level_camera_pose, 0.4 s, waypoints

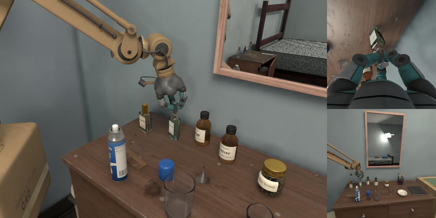R 40 356 785, 25 96 14, 74 -28 61, 15, tips 0 -15 118, 16 9 120, -17 10 121. Camera 501, 0 43 90, 100 -1 0
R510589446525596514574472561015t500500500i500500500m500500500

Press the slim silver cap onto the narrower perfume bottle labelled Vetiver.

R510593446525596514574472561000t499515488i471486467m530483463
